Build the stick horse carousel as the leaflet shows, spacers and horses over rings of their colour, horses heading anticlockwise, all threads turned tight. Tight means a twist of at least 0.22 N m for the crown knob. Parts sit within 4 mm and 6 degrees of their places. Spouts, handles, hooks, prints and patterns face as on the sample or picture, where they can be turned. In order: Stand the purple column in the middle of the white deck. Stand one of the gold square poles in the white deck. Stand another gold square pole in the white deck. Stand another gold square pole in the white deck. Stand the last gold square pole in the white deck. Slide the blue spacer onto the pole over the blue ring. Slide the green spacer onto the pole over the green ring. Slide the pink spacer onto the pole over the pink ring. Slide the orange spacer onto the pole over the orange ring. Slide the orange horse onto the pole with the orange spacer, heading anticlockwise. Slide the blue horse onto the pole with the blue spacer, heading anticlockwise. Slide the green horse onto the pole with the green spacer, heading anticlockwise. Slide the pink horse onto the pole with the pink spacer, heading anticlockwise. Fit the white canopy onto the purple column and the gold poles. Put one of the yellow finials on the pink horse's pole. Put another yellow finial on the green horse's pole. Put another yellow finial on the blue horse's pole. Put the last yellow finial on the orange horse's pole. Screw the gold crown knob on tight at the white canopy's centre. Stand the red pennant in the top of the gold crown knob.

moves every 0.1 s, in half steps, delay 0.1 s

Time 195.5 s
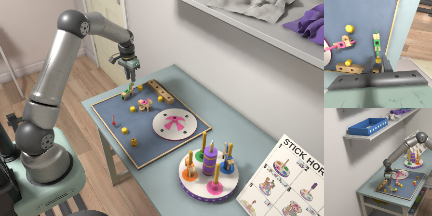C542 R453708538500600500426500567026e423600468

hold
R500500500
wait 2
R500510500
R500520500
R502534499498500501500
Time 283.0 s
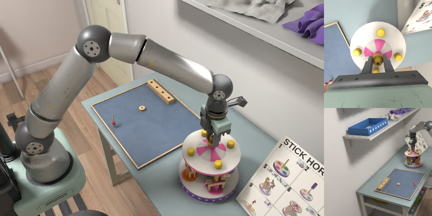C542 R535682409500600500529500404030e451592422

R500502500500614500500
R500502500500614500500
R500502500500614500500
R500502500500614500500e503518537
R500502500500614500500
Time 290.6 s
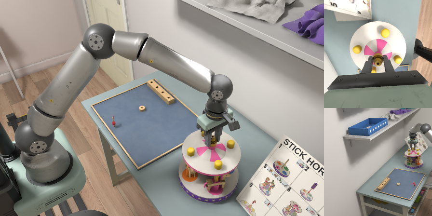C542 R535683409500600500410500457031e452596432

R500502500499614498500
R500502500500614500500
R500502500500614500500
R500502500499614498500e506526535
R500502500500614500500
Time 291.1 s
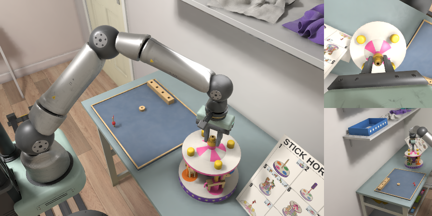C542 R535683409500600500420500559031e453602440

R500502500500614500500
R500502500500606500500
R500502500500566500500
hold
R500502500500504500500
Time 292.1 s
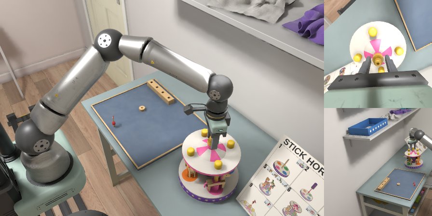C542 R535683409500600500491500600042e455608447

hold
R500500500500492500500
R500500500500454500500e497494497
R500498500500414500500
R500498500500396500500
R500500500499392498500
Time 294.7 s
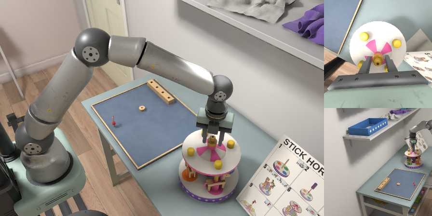C542 R535683409500600500596500471042e451591414

R500500500500392500500
R500500500499400498460
R500498500500438500460
R500500500500478500471
hold
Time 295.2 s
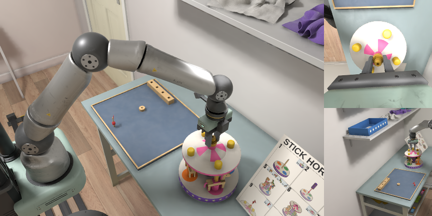C542 R535683410499600500578500563029e452591407

hold
hold
R500500500500546500500
R500500500502592499500e498500528
R500500500502608499500
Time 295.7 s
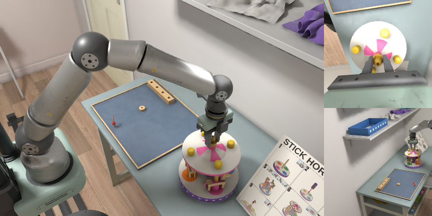C542 R535683410500600500590500544029e451591408

R500500500500608500500
R500500500500608500500
R500500500502606499500
R500500500502606499500
R500500500500606500500
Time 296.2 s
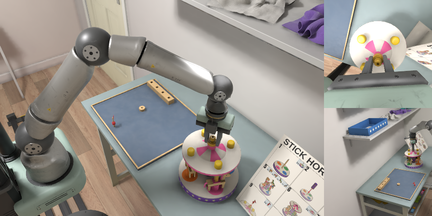C542 R535683410500600500585500447029e451591416

R500500500500608500500
R500500500499608498500
R500500500499608498500e500506534
R500500500500608500500
R500500500499606498500
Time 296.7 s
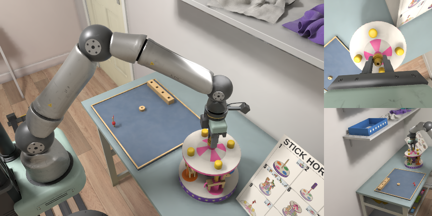C542 R535683409500600500498500400029e452593423

R498500501499606498500
R498500501500608500500
R498500501500608500500e501516536
R498500501499606498500
R498500501500606500500
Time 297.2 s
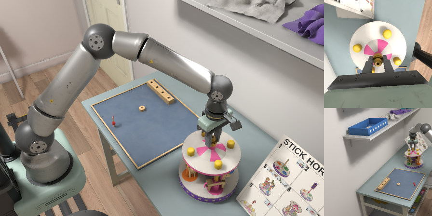C542 R535683409500600500414500449029e452596432

R500500500500608500500
R500500500500486500500
hold
hold
hold
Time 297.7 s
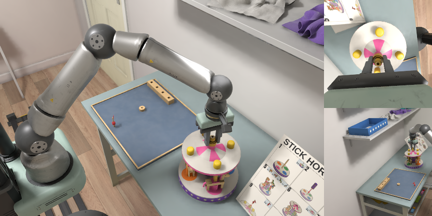C542 R535683410500600500404500471029e452597434

hold
R502504499499510498500
R502508499500522500500
R502514499500528500500
R500516500500528500500
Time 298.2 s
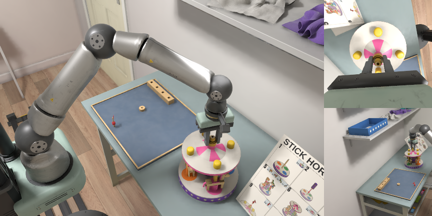C542 R535683410500600500403500477029e453598434

R500518500500520500500
hold
hold
R502514499
R502510499500506500516
R502504499
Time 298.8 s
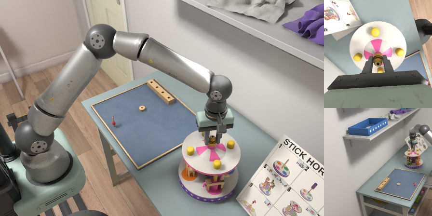C542 R535683410500600500401500488029e453598435

R500500500
R498494501
hold
hold
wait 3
R500492500
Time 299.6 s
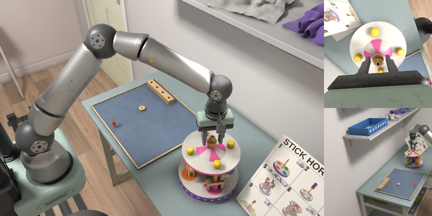C542 R535683410500600500400500490045e452598435

R500480500
R500456500
R497442500500498500485
R485452507500490500500e479482502
R473476518498478501500
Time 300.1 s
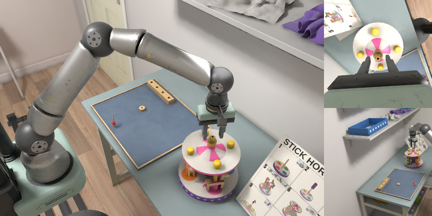C542 R535675410500600500401500490036e450596434

R449506538498456501500
R423530552500436500500
R407542563500424500500
R402544567500420500500
R402544567500418500500
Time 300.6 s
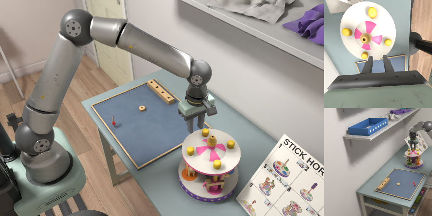C542 R519677421500600500416500446030e435586435

R402544567498418501500
R402544567498418501500
R401544568501418502500
R399542567501420502500
R401544568498418501500
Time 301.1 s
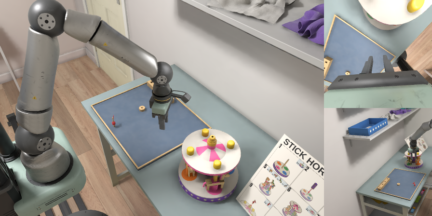C542 R491690439501600500479500402030e419577430

R401544568498418501500
R402544567501418502500
R404542566501420502500
R402544567500418500500
R401542568500418500500
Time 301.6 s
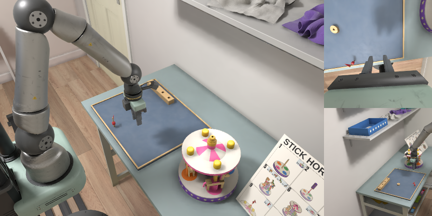C542 R467701456500600500548500412030e412574430

R401540565500420503500
R410534561500428503500
R423526552500438500500
R450514534500460500500
R477506517501482502500
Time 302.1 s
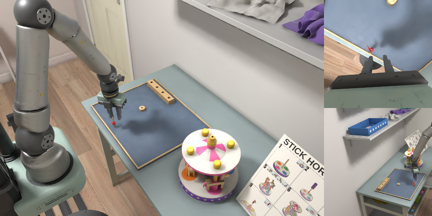C542 R439712474501600499596499473030e408576438

R492502506501492502500
hold
hold
hold
hold
hold
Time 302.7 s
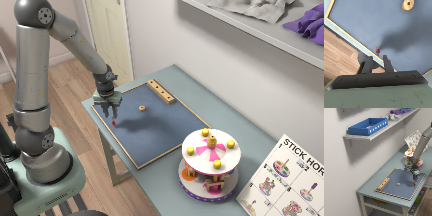C542 R436713477500600499598500482030e408577439

hold
R500506503
R502516506
R504530507502502499500e507514530
R502540506
R500542503
R501540502
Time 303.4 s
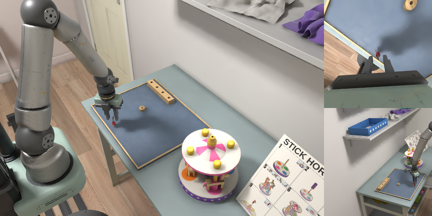C542 R436718478501600500598499481030e410580445

R502532499
R500522500
hold
R500502500
hold
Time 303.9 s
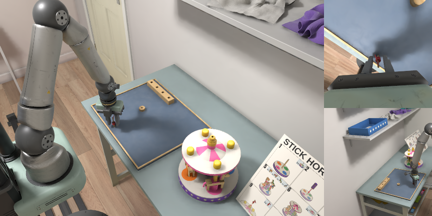C542 R436726478500600500598500481030e414584450

R500500500500500500470
hold
hold
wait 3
R500496500
R502492499
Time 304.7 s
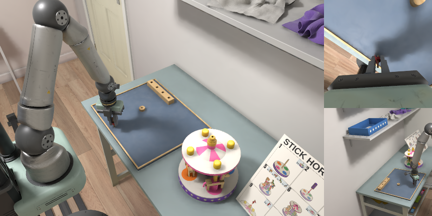C542 R436726478501600500598499481013e414584450

R512480492500504500500
R527466482500510500500
R553452463500522500500
R577444445500532500500
R590442437500536500500
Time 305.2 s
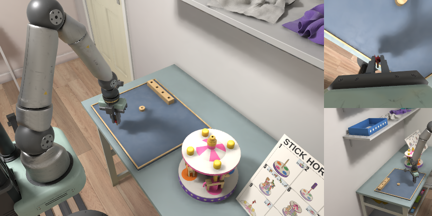C542 R440720475501600500597499475013e413580443

R596442434498538501500
R596444434498540501500
R598444433500540500500
R595444433499540498500
R598444433499540498500
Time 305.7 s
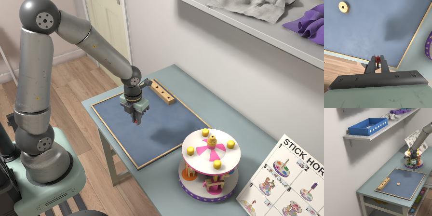C542 R468703456500600500580500440013e416575429

R598444433500540500500
R598444433500540500500
R596444434499540498500
R596446434499540498500e536514506
R598450433500540500500e545520509
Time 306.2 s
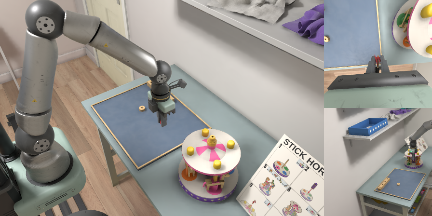C542 R495687438500600500551500414013e422576425

R599452432500540500500
R601454430499540498500
R599456432499540498500
R592462438500538500500
R580472443500532500500
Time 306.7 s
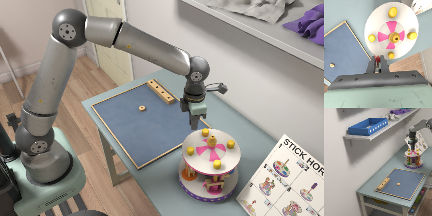C542 R523673419500600500515500401013e438584426

R553486463500520497500
R526494484500510497500
R509498495499504498500
R506500498500502500500
R502500499
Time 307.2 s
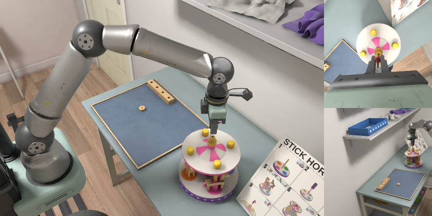C542 R535669410501600499497499400013e448590425

hold
hold
hold
hold
R499508498500502500500
R499516498502504499500
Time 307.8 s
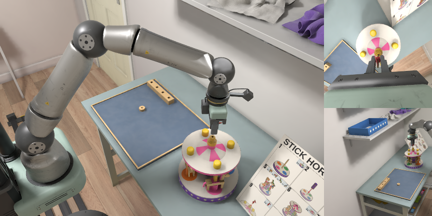C542 R535669410500600500497500400013e448590425

R499516498
R500514500
R500518500
R500524500
R500524500
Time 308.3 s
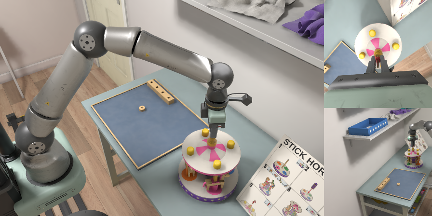C542 R535673410501600500495500400013e448591425

R500522500
hold
hold
R500514500
R500508500498500501514
R500504500
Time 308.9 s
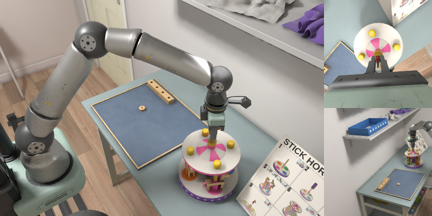C542 R535675410501600501495501400013e449591425

R500502500500500500500
R500494500
hold
hold
hold
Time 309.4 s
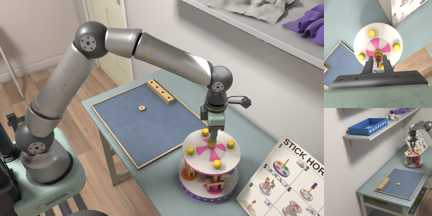C542 R535675410501600500495500400027e449591425

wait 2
R500496500
R500486500
R500464500
R497444500500500500540
R482428500500500500540
